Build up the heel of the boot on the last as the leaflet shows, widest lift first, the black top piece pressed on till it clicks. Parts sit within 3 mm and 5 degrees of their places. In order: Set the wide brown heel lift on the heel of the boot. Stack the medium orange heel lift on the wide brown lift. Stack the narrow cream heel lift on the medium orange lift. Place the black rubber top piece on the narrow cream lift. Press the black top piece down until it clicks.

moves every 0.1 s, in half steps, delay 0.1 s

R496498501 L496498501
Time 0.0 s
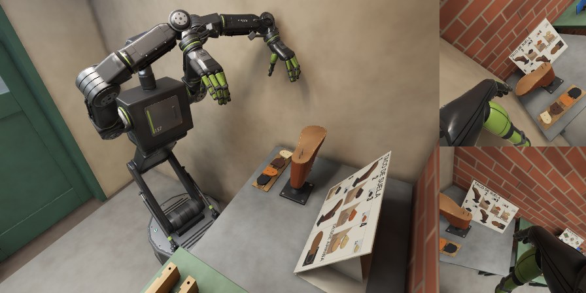C535 R490573425499600500567500426096t515488623i521606624m504606625r487607622l472604602e410552408 L559589496500600501434499575096t515512623i521394624m504394625r487393622l472396602e473537494

R496494501 L496492501
R496482501e500484500 L496482501e500484500
R496468501e500468498 L498468500e500468500
R498454499e500458500 L498454499e500458500
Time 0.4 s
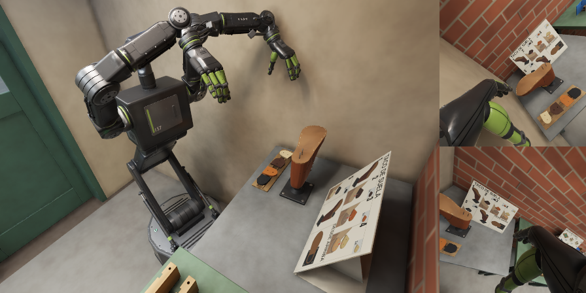C535 R489570425499600500567501426096t515488623i521606624m504606625r487607622l472604602e410548408 L559586496500600501434499575096t515512623i521394624m504394625r487393622l472396602e473533494

R498446499e501456504 L496446499e500458500
R496446501e501456504 L496446501e500458500
R496454501e500458500 L496452501e500458500
R496460501e500460498 L496458501e500458500
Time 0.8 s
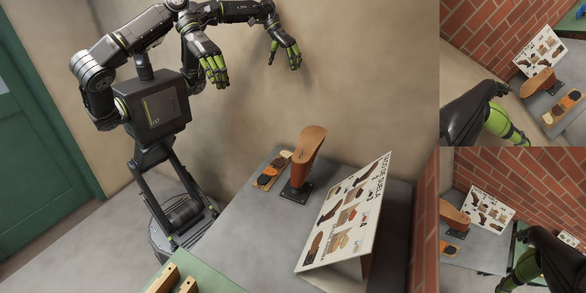C535 R490559425499600500567501425096t515488623i521606624m504606625r487607622l472604602e410539409 L559575496500600501434499575096t515512623i521394624m504394625r487393622l472396602e473524494

R496458499e500458498 L498456500e500458500
R496456499e500458500 L498454500e502458500
R496456501e500458500 L496456499e500460498
R496458501e500460500 L496458499e500460498
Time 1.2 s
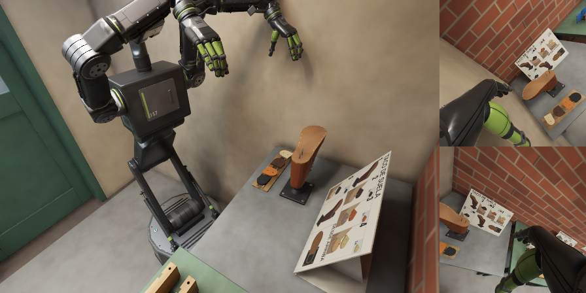C535 R490550425499600500567501425096t515488623i521606624m504606625r487607622l472604602e410530409 L559566496500600501434499575096t515512623i521394624m504394625r487393622l472396602e473515494

R496462501e501462498 L496460501e500460500
R496468501e500464494 L496468501e502460500
R496480501e500474494 L496480501e501470498
hold
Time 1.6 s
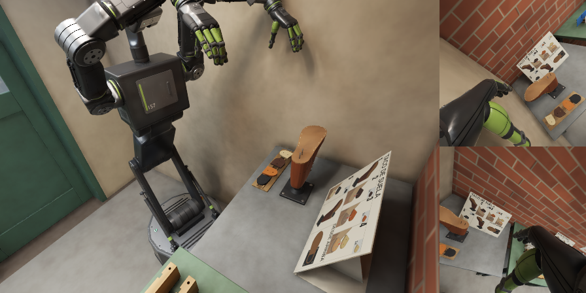C535 R490544425499600500567501426096t515488623i521606624m504606625r487607622l472604602e410522408 L559559496500600501434499575096t515512623i521394624m504394625r487393622l472396602e473507494

hold
hold
hold
R496496501
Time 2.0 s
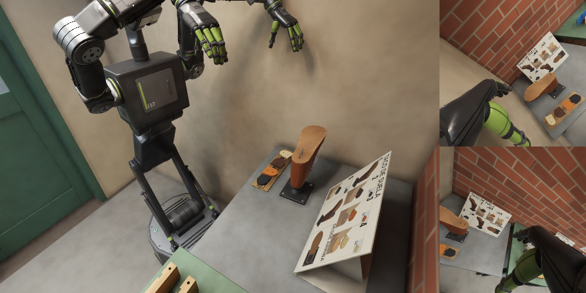C535 R489544425499600500567501425096t515488623i521606624m504606625r487607622l472604602e410522408 L559559496500600501434499575096t515512623i521394624m504394625r487393622l472396602e473507494

B501499497
B505496488
B511491475
B516486462
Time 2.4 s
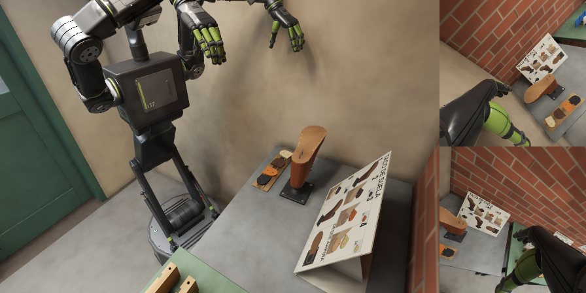C535 R487543421499600499564500423096t515488623i521606624m504606625r487607622l472604602e407522405 L559559489500600500437500577096t515512623i521394624m504394625r487393622l472396602e473507489

B521481451
B525477441
B528474433
B530472428
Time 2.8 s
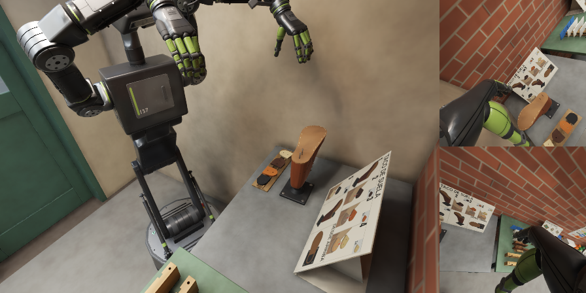C535 R472544393499600500550501413096t515488623i521606624m504606625r487607622l472604602e390522393 L554559448500600501451499587096t515512623i521394624m504394625r487393622l472396602e469507465

B531471425
B531471424
B530471425
B529473430
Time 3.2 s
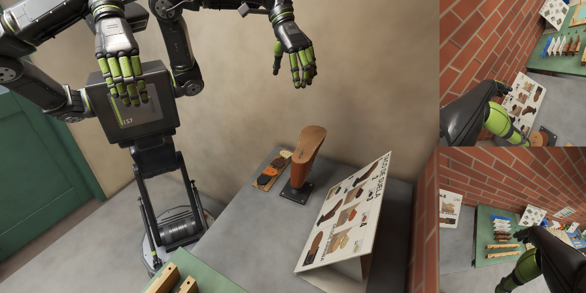C535 R445544365499600500529501404096t515488623i521606624m504606625r487607622l472604602e366522383 L538559400500600501472499596096t515512623i521394624m504394625r487393622l472396602e459507435

B526476437
B523479446
B519483456
B514488467
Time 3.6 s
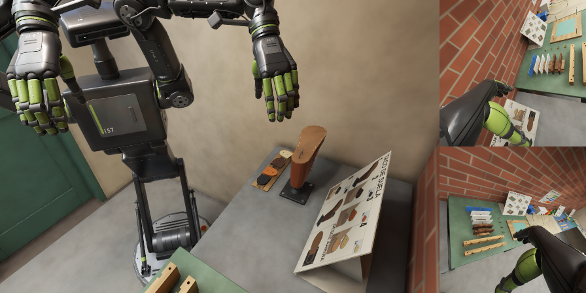C535 R421544347500600501513501401096t515488623i521606624m504606625r487607622l472604602e346522379 L518559366501600501488499599096t515512623i521394624m504394625r487393622l472396602e447507414

B508494480
hold
hold
hold
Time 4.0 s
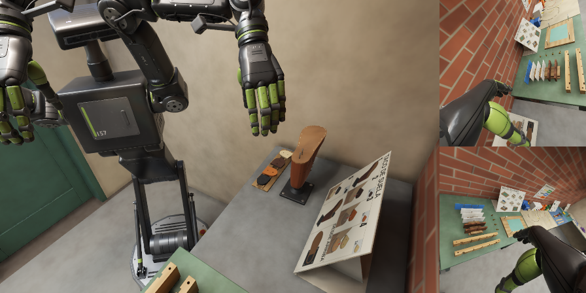C535 R416544345499600501509501400096t515488623i521606624m504606625r487607622l472604602e342522379 L514559360501600501492499600096t515512623i521394624m504394625r487393622l472396602e445507410

hold
hold
hold
hold
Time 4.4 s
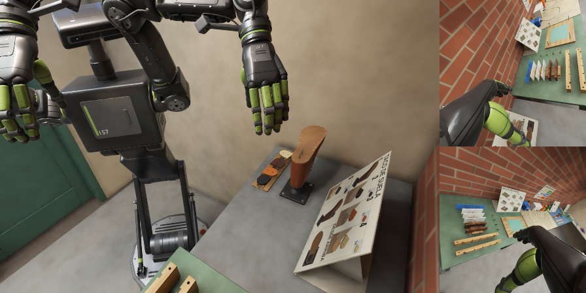C535 R417544344499600501509501400096t515488623i521606624m504606625r487607622l472604602e343522378 L514559360500600501492499600096t515512623i521394624m504394625r487393622l472396602e445507410

hold
hold
hold
E504500
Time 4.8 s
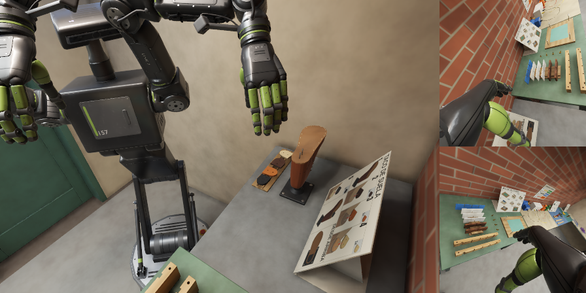C535 R417544345499600501509501400096t515488623i521606624m504606625r487607622l472604602e343522378 L514559360500600501492499600096t515512623i521394624m504394625r487393622l472396602e445507410

E524503
E554506
E586510
E606513
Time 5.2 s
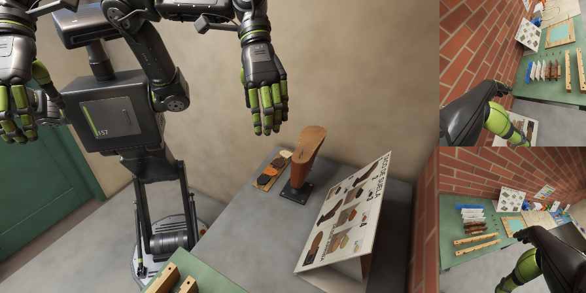C535 R417544345499600501509501400096t515488623i521606624m504606625r487607622l472604602e343522378 L514559360500600501492499600096t515512623i521394624m504394625r487393622l472396602e445507410

R497498503 E608513
E590511
E557506
hold
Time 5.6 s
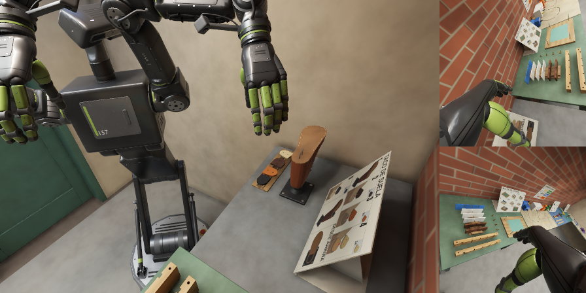C535 R417544345499600501509501400096t515488623i521606624m504606625r487607622l472604602e343522378 L514559360500600501492499600096t515512623i521394624m504394625r487393622l472396602e445507410

hold
hold
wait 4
Lr500502500
Li501500500m501500500r500520501l501508504
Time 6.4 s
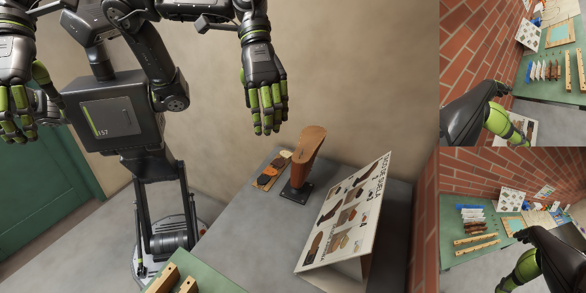C535 R417544345499600501509501400096t515488623i521606624m504606625r487607622l472604602e343522378 L514559360500600501492499600096t515512623i521394624m504394625r487394622l472396602e445507410

Li502500500r501551487l503537506
Li502500500m502500500r502561457l507561486
Lr502540448l506552460
Lr502514464l504525456
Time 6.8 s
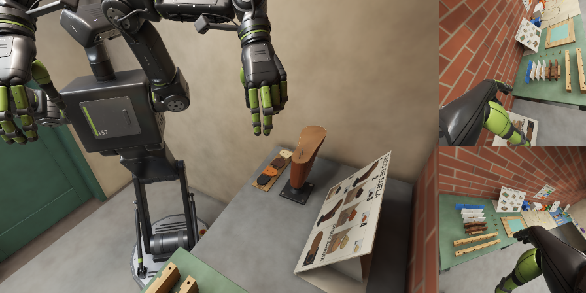C535 R417544344499600501509501400096t515488623i521606624m504606625r487607622l472604602e343522378 L514559360500600501492499600096t515512623i523395624m506394625r489459582l478458588e445507410

hold
Lr500500498
Lr500500498l501500498
L501500504r500499497l500499497
L515506508500498500500l500499497
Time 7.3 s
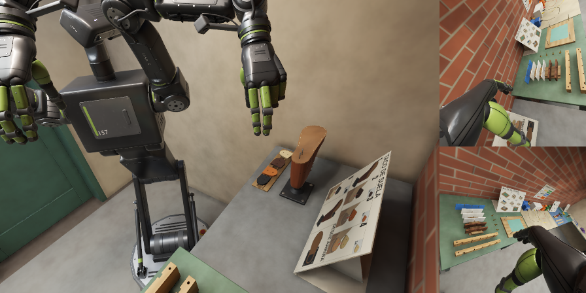C535 R417544344499600501509501400096t515488623i521606624m504606625r487607622l472604602e343522378 L514559360501600501492499600096t515512623i523394624m506394625r490460569l479462562e445507410

L531516515499496502500
L550528524497492503500e542504487
L565540534499490502500e553506482
L579552547499488502500e566510482
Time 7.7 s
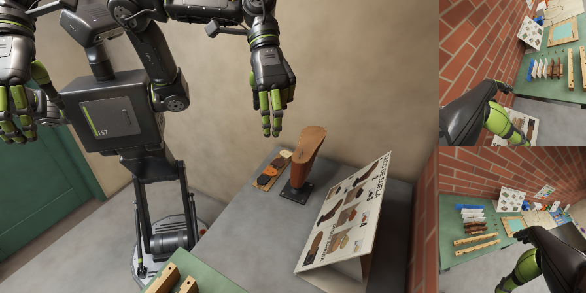C535 R417544345499600501509501400096t515488623i521606624m504606625r487607622l472604602e343522378 L523564364499600500487500599096t515512623i523394624m506394625r490460566l479461560e454507408

L590564559499484502500e579514485
L597578577502480501500e589522484
L600588595506478500500e595528485
L596598613508476498500e601536490
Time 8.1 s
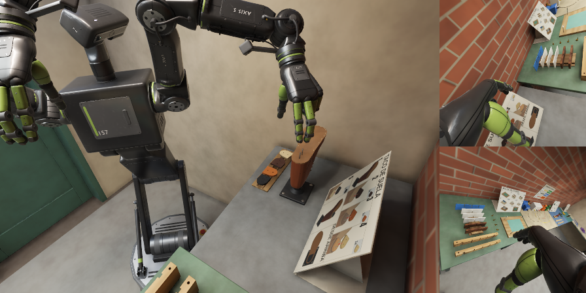C535 R417544344499600501509501400096t515488623i521606624m504606625r487607622l472604602e343522378 L543580378497600500475499597096t515512623i523394624m506394625r490460566l479461560e473512405

L589606631512474497500e602544495
L578610653517472495500e604552501
L564610671522474496500e601558506
L547604684526474497500e599564513
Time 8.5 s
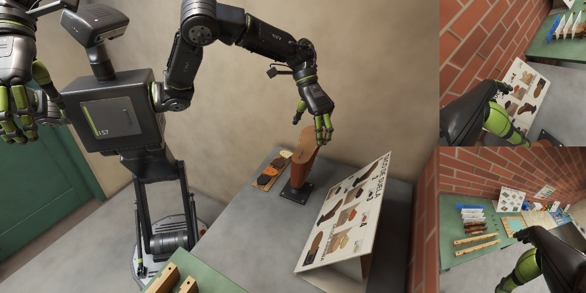C535 R417544344499600501509501400096t515488623i521606624m504606625r487607622l472604602e342522378 L562604409497599510457490589096t515512623i523394624m506394625r490460566l479461560e495522406

L526596692528474497500e591568521
L507584697532476498500e581570526
L490570693535478499500e572568530
L476554682533480499500e563564535
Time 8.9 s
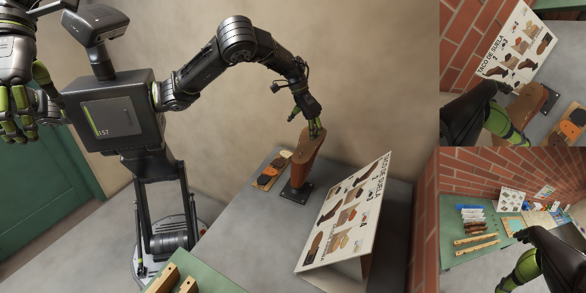C535 R417544345499600501509501400096t515488623i521606624m504606625r487607622l472604602e342522378 L567624452494595531441472576096t515512623i523394624m506394625r490460566l479461560e513537412

L465540671533484501500e555562535
L460526652532486502500e545554536
L459514631528488503500e536546534
L460508606522490504500e527538530
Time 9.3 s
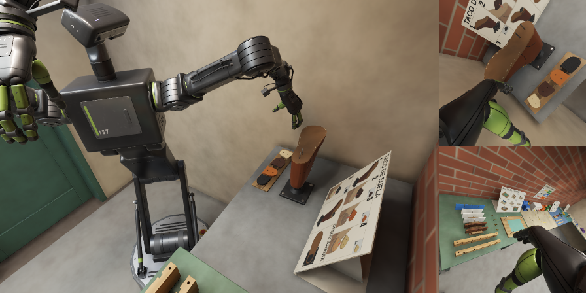C535 R417544345499600501509501400096t515488623i521606624m504606625r487607622l472604602e342522378 L559631488488585551433455559096t515512623i523394624m506394625r490460566l479461560e523548419

L465502580518494504500e519530524
L475500552513496501500
L486498526506498500500
hold
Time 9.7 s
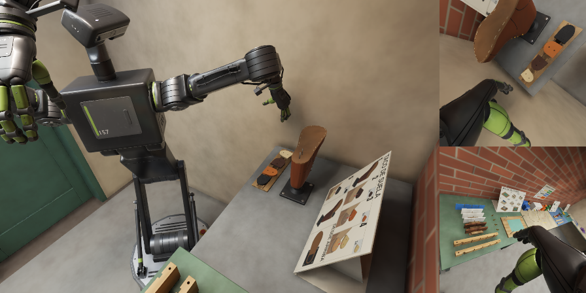C535 R417544345499600501509501400096t515488623i521606624m504606625r487607622l472604602e342522378 L553632503484579560432447551096t515512623i523394624m506394625r490460566l479461560e526552423

L498498501
hold
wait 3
L496496501
hold
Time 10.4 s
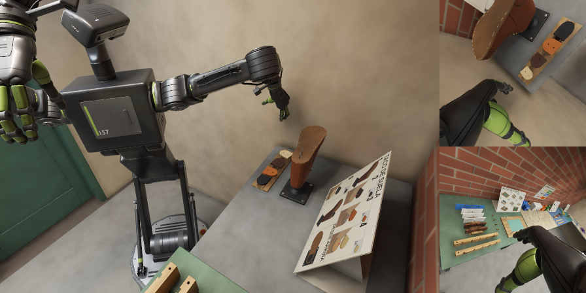C535 R417544345499600501509501400096t515488623i521606624m504606625r487607622l472604602e342522378 L552632503484578560432447551096t515512623i523394624m506394625r490460566l479461560e526552423

L496496501
hold
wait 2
L498506501498500499500
L500532494487500497500
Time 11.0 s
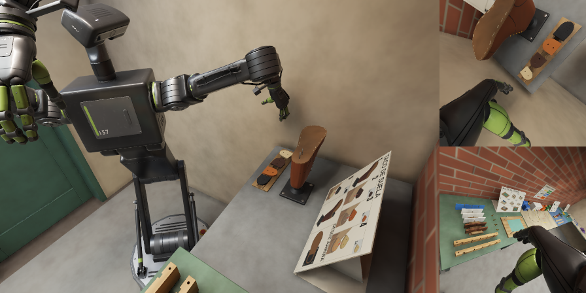C535 R417544345499600501509501400096t515488623i521606624m504606625r487607622l472604602e342522378 L552632503484579559432448551096t515512623i523394624m506394625r490460566l479461560e526552424

L506568482472500495500
L507600465459500492500
L509622448449500489500
L509628431446500483500
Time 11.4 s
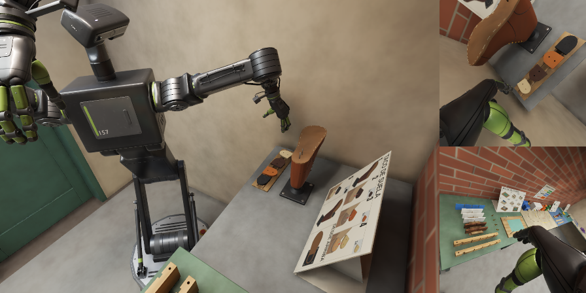C535 R417544345499600501509501400096t515488623i521606624m504606625r487607622l472604602e342522378 L554654495488593535430467563096t515512623i523394624m506394625r490460566l479461560e531559436

L504618422448498483500e516560574
L500596423457498485500e510558560
L498568438467498486500e505548540
L499534465481498491500
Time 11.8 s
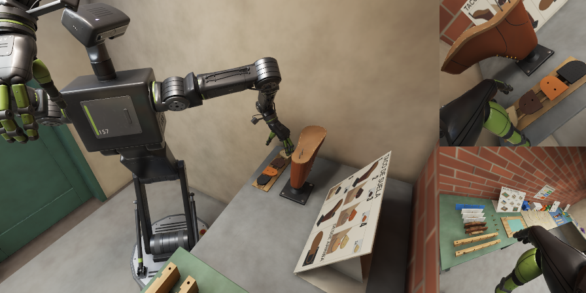C535 R417544345499600500509501400096t515488623i521606624m504606625r487607622l472604602e342522378 L555676479499600503427497568096t515512623i523394624m506394625r490460566l479461560e533570449

L498510486
hold
hold
L496512493t500498501i500503501m500502500
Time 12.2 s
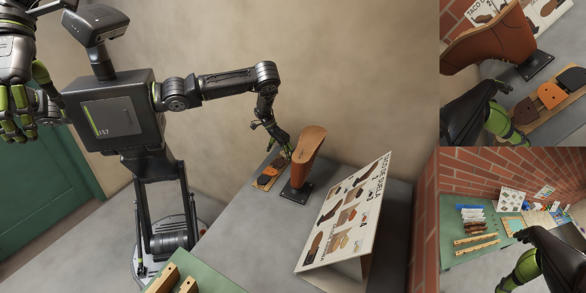C535 R417544345499600501509501400096t515488623i521606624m504606625r487607622l472604602e342522378 L555678476500600500427500568096t515512623i523394624m506394625r490460566l479461560e533572450

L494528485501502502500t500488501i500515501m500512500
L494538485t500489501m500512500
L498538492500502500500t500487500i501511500m500512500
L499530498t500497500i500499500m500502500
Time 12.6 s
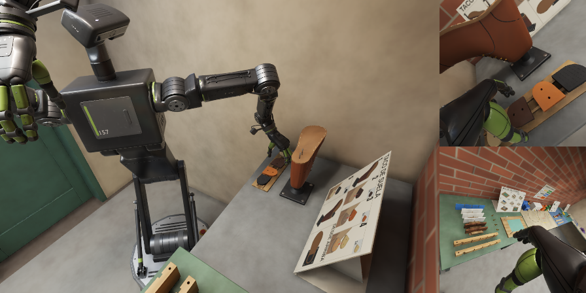C535 R417544345499600501509501400096t515488623i521606624m504606625r487607622l472604602e342522378 L555685474499600500428499569076t515500624i523410625m506407625r490460566l479461560e533576452

L499518502t500490501i500503500m500505500r500500498l500500498
L498508501t500496500i500501500m500501500r500500499l500500499
Lt500490500i500504500m500504500r500500499l500500499
Lt500501500i500501500r500500501l500500501
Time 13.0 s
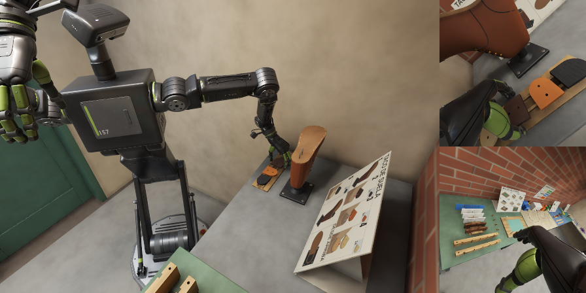C535 R417544345499600500509501400096t515488623i521606624m504606625r487607622l472604602e342522378 L555688474499600500428500569066t515492625i524411626m506410625r490460565l479461559e533578453

Lt500497500i500503500m500504500r499500500l501500500
Lt500497500i500503500m500504500r500500501l500500501
Lt500498500i500504500m500505500
Lt500497500i500504500m500505500
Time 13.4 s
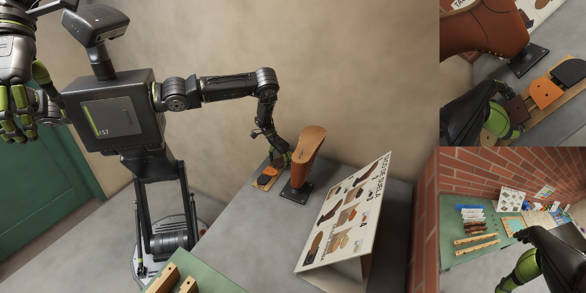C535 R417544345499600501509501400096t515488623i521606624m504606625r487607622l472604602e342522378 L555688474499600500428500569058t515489625i523415626m506415625r490460566l478461560e533578453

Lt500497500i500504500m500505500
Li500505500m500505500
Lt500500499i500500499m500501500
Lt500493499i500502499m500503499r500500499l501500499
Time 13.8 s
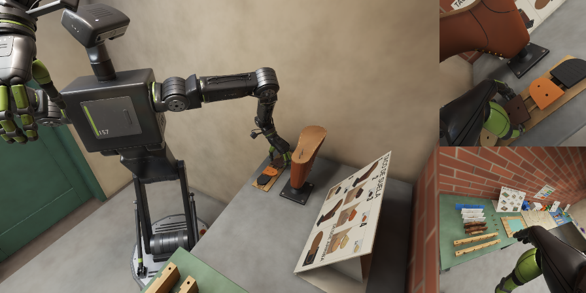C535 R417544345499600501509501400096t515488623i521606624m504606625r487607622l472604602e342522378 L555688474499600500428500569056t515489625i524418625m506419626r490460566l478461560e533578453

Lt500485499i500505500m500505499r500500497l501500497
Lt501482498i499508500m500508498
Lr500500497l501500497
Lt501482497i499510499m500511498r500500497l501500498
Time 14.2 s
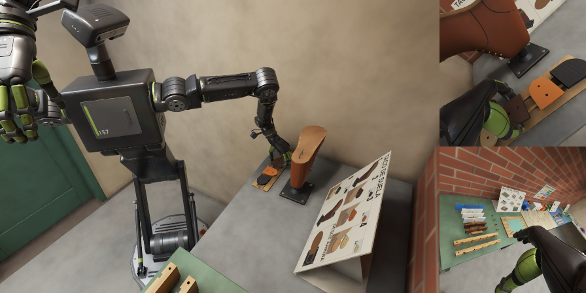C535 R417544345499600500509501400096t515488623i521606624m504606625r487607622l472604602e342522378 L555688474499600500428500569053t515487624i523418625m506419625r490460563l479461557e533578453

Lr500500497l500500498
Lr500500497l500500498
Lm500510498r500500497l500500498
L498494501
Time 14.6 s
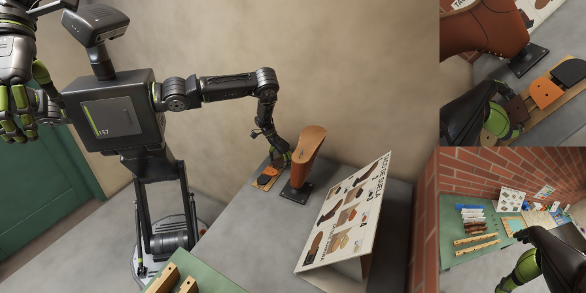C535 R417544345499600500509501400096t515488623i521606624m504606625r487607622l472604602e342522378 L555688474499600500428500569053t515487624i523419625m506419625r491460559l479461554e533578453

L498476501r499499498l500499498
L496450501500502500500
L496422499500508500500
L497402497500516500500r500499499l500499499
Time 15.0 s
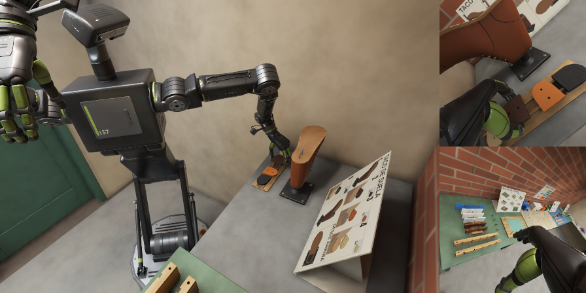C535 R417544345499600500509501400096t515488623i521606624m504606625r487607622l472604602e342522378 L555679474500600500429500571053t515487624i523419625m506419625r490459558l479460552e533571449

L498394494500528500500e494446456
L498396492500538500500e493456458
L497398488500548500500r500499499l500499499
L496404486498554501500
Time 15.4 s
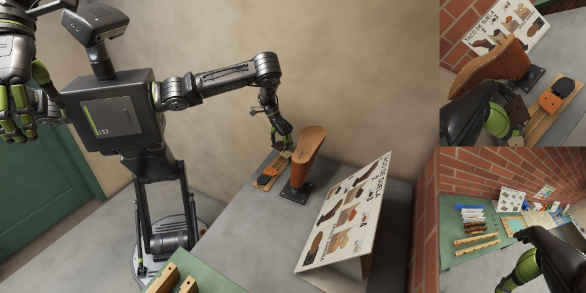C535 R417544345499600500509501400096t515488623i521606624m504606625r487607622l472604602e342522378 L555656472500600501451499587053t515487624i523419625m506419625r490459557l478459551e531560440

L497414482498556501500
L497422480500558500500
L496432476500558500500
L497438474500556500500
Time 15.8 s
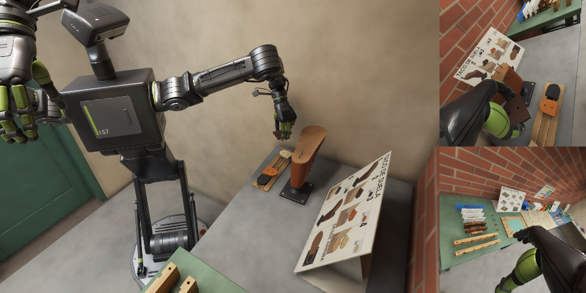C535 R417544345499600500509501400096t515488623i521606624m504606625r487607622l472604602e342522378 L555639467500600501492499600053t515487624i523419625m506419625r490458556l478458551e529554434

L498446469500556500500
L498454468500556500500
L496460464498556501500
L495466460498556501500
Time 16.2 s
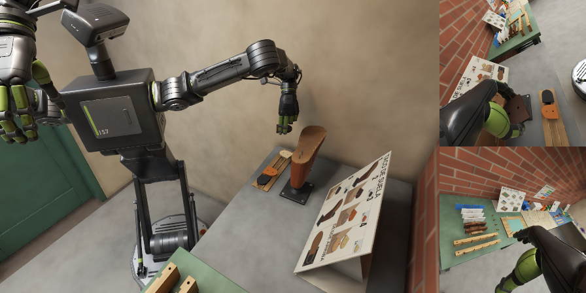C535 R417544345499600501509501400096t515488623i521606624m504606625r487607622l472604602e342522378 L555629460500600500533500594053t515487624i523419625m506419625r490458556l478458551e526549428

L495474458499558498500
L495480458499556498500
L495486458500556500500
L495490458500556500500
